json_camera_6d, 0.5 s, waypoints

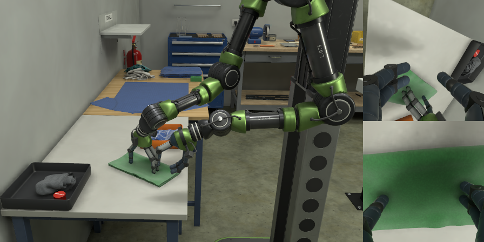R -157 177 1355, 0 93 37, 83 20 -52, 112, tips 0 -65 145, 12 64 146, -12 64 146. L -52 149 1130, -53 76 38, -83 -39 -39, 42, tips 0 30 145, 12 -29 147, -12 -29 146. Base. Camera 686, 1 -93 -37
{"right": {"position": [-0.157, 0.177, 1.355], "rotation": [0.562, -0.304, 0.770, 0.827, 0.203, -0.524], "gripper": 0.112, "thumb": [0.000, -0.065, 0.145], "index": [0.012, 0.064, 0.146], "middle": [-0.012, 0.064, 0.146]}, "left": {"position": [-0.052, 0.149, 1.130], "rotation": [0.151, 0.526, -0.837, -0.834, -0.386, -0.393], "gripper": 0.042, "thumb": [0.000, 0.030, 0.145], "index": [0.012, -0.029, 0.147], "middle": [-0.012, -0.029, 0.146]}, "base": [0.000, 0.000, 0.000]}

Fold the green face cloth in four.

{"right": {"position": [-0.157, 0.177, 1.359], "rotation": [0.296, -0.351, 0.889, 0.955, 0.103, -0.277], "gripper": 0.111, "thumb": [0.000, -0.065, 0.146], "index": [0.012, 0.063, 0.147], "middle": [-0.012, 0.064, 0.146]}, "left": {"position": [-0.053, 0.150, 1.130], "rotation": [0.152, 0.526, -0.837, -0.835, -0.385, -0.393], "gripper": 0.042, "thumb": [0.000, 0.030, 0.146], "index": [0.012, -0.029, 0.146], "middle": [-0.012, -0.029, 0.147]}, "base": [0.000, 0.000, 0.000]}
